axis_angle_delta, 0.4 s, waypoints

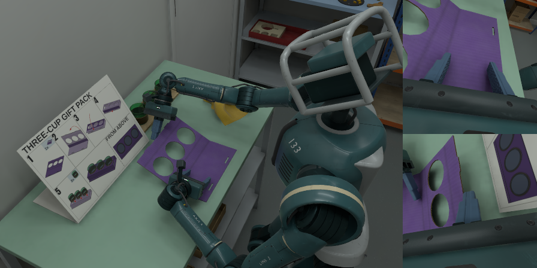R 583 -197 923, 10 66 -74, 96 -25 -10, 0. L 398 -92 867, -22 -86 -46, -97 25 0, 68. Base. Camera 206 772 1914, 15 -71 -69, -98 -21 0

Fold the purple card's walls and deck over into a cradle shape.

right position: -4.4 1.1 5.6; rotation: -0.03 -0.99 0.10 1.5
left position: 0.3 1.7 -1.7; rotation: 0.98 0.00 0.19 2.4
base: -0.1 0.0 0.0
